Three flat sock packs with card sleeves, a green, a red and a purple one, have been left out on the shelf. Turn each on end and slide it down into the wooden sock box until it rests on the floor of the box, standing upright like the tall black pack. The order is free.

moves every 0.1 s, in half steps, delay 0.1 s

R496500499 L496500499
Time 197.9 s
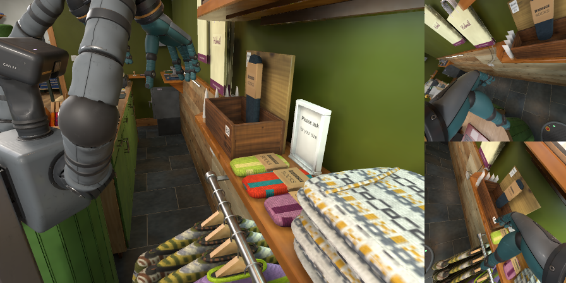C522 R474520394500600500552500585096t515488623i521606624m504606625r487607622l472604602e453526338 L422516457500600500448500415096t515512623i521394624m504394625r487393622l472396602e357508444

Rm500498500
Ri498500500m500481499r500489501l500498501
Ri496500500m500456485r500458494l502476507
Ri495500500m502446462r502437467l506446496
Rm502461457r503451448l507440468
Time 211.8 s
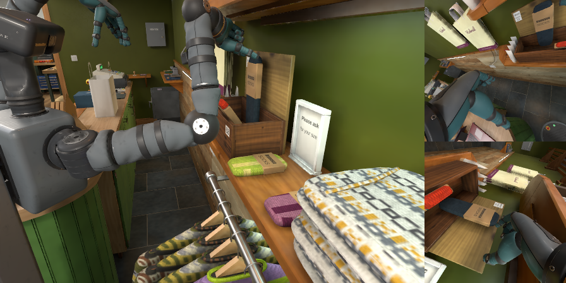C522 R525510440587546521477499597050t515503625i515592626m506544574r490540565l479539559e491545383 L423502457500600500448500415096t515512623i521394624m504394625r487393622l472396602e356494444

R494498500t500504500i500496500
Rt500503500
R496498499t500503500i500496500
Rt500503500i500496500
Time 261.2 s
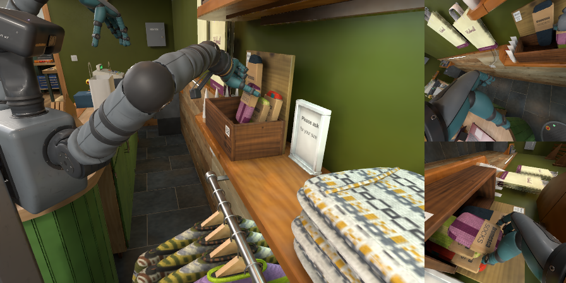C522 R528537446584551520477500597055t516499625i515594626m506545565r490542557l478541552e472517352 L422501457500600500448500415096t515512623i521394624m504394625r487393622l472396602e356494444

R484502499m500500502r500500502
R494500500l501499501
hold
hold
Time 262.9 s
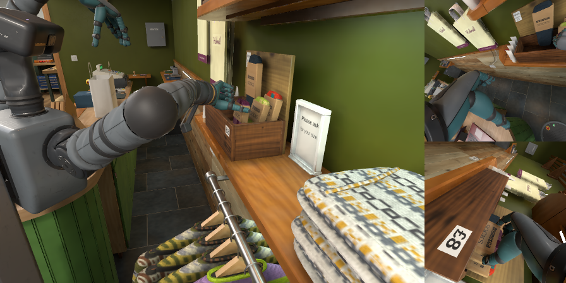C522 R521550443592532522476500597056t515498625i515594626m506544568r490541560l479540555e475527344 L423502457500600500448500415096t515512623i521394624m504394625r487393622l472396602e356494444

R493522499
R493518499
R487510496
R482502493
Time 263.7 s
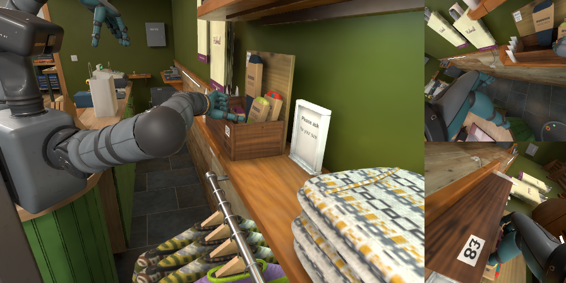C522 R517556443593530522476500597056t515498625i515594626m506544568r490541560l479540555e477533343 L422501457500600500448500415096t515512623i521394624m504394625r487393622l472396602e356494444

Rt501503500i500499500
Rt500501500
Rt500499500i500501500
Rt500498500
Rt500498500i500502500
Rt500498500i500502500
Rt500495499i500506499m500500501r500500501l500500501
Rt501494499i501507499m500500504r500500502l500499502
Ri501506498m500500505r500500503l501499503
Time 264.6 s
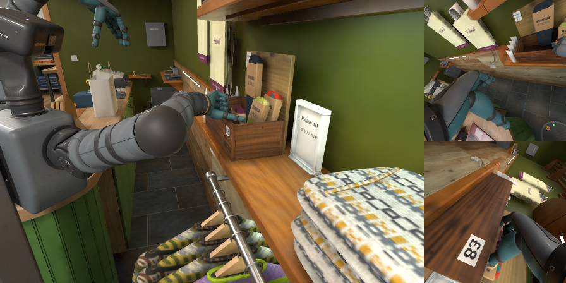C522 R518556443593530522476501597065t515492624i515600625m506543568r490541561l478540555e477533343 L423502457500600500448500415096t515512623i521394624m504394625r487393622l472396602e356494444

Rt500497499i500503499m500500504
Rm500500503r500500502l500500502
Ri500504499r500500502l500500502
hold
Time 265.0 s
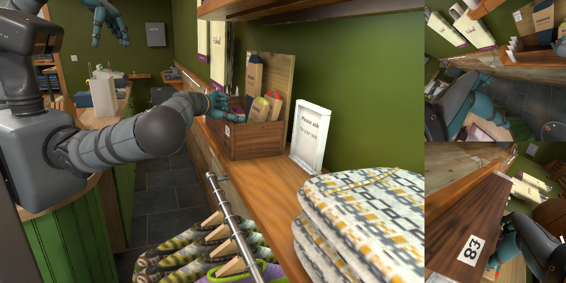C522 R518556443593530522476501597071t515488623i515604624m506543574r490541564l479539558e477533343 L422502457500600500448500415096t515512623i521394624m504394625r487393622l472396602e356494444

Rr500499501
Rr500499501
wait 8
R496498499
hold
hold
hold
R496472499500500503500
R494448497500500508500
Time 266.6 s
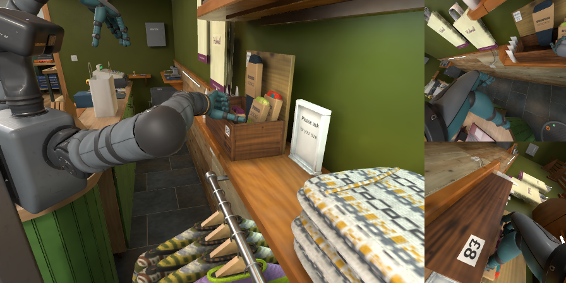C522 R517556443593530522476501597071t515488623i516606624m506543574r491540566l479539559e477533343 L422502457500600500448500415096t515512623i521394624m504394625r487393622l472396602e356494444

R496442496497500511500
R504444496497500511500
R521448493497502514500
R540450491497502517500e482468516
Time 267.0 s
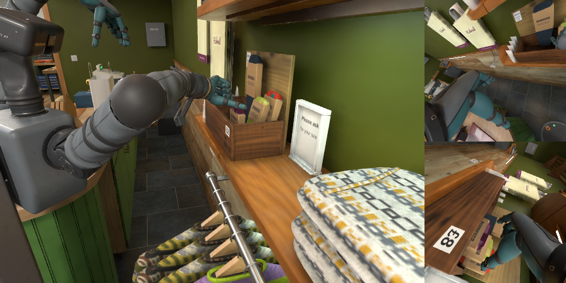C522 R518545442590537522477500597072t515488623i516606624m506543574r491540566l479539559e469519343 L422502457500600500448500415096t515512623i521394624m504394625r487393622l472396602e356494444

R554452491497500520500e517506517
R562462491496498521500
R559476494496498518500
R551488497496500516500
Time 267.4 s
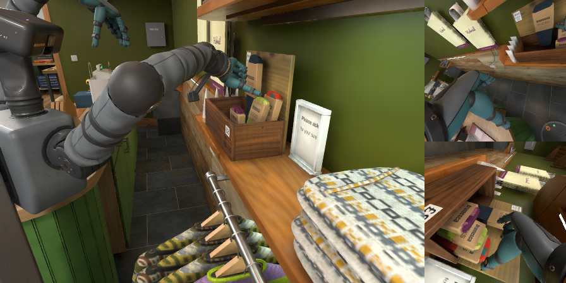C522 R530535440584551520477500597072t515488623i516606624m506543574r491540566l479539559e470518348 L423502457500600500448500415096t515512623i521394624m504394625r487393622l472396602e357494444

R528494500497500509500
R506496500
hold
hold
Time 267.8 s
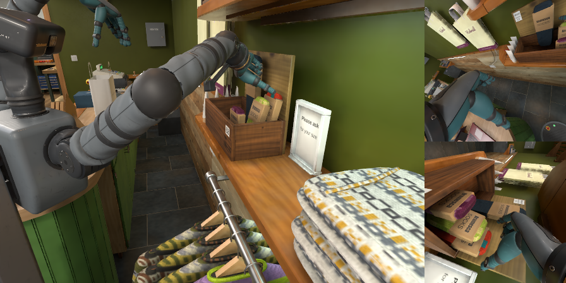C522 R537534440579558519477500597072t515488623i516606624m506543574r491540566l479539559e475520352 L423502457500600500448500415096t515512623i521394624m504394625r487393622l472396602e356494444

hold
hold
R497500500
R497500500
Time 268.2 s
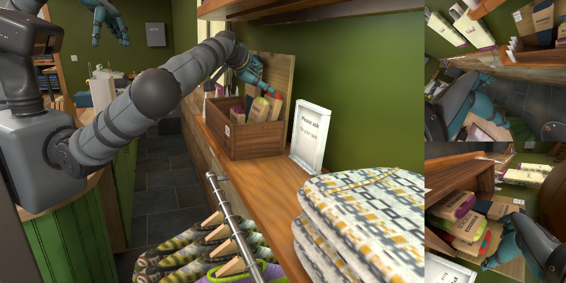C522 R537534440580557519477500597072t515488623i516606624m506543574r491540566l479539559e475520352 L423502457500600500448500415096t515512623i521394624m504394625r487393622l472396602e356494444

R497500500
hold
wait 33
R497500500
R507510501
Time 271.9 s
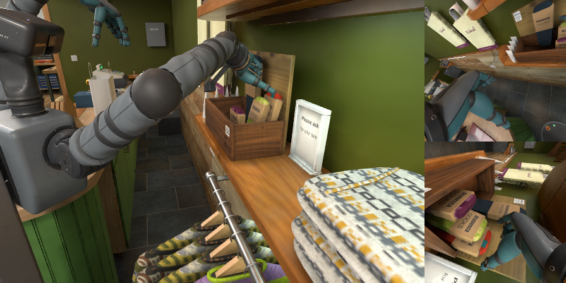C522 R538534440580557519477500597072t515488623i516606624m506543574r491540566l479539559e475520352 L423502457500600500448500415096t515512623i521394624m504394625r487393622l472396602e356494444

R517520503
R521522504
R521520504
R518516504
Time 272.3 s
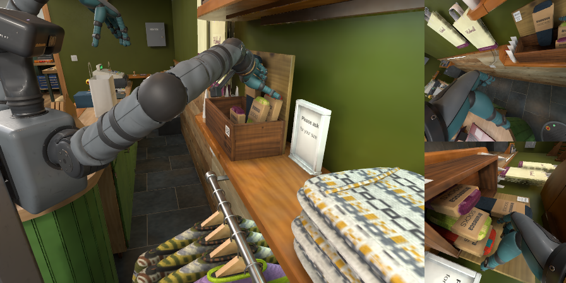C522 R542538441580557519477500597072t515488623i516606624m506543574r491540566l479539559e477522354 L423502457500600500448500415096t515512623i521394624m504394625r487393622l472396602e357494444

R513512504
hold
R496500499
hold
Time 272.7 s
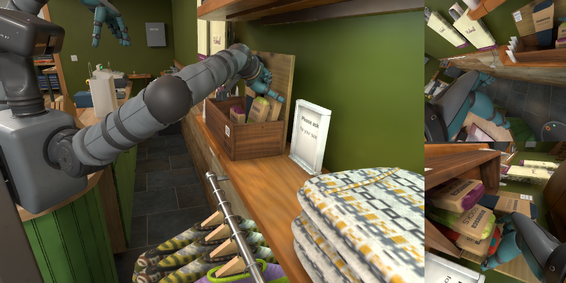C522 R545541442580557519477500597072t515488623i516606624m506543574r491540566l479539559e479523356 L423502457500600500448500415096t515512623i521394624m504394625r487393622l472396602e356494444

hold
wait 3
R494496500
hold
hold
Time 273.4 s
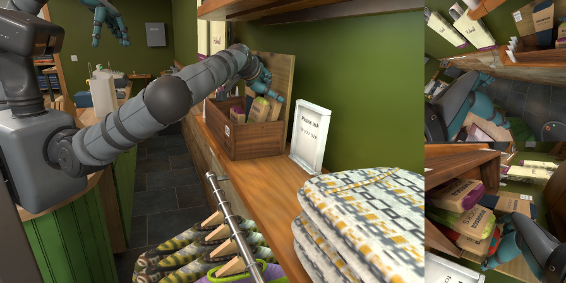C522 R545541442580557519477500597072t515488623i516606624m506543574r491540566l479539559e479523356 L423502457500600500448500415096t515512623i521394624m504394625r487393622l472396602e356494444

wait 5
Rt500504501i499494502
Rt500510502i499490502
Rt500509501
Rt500507500i500495500
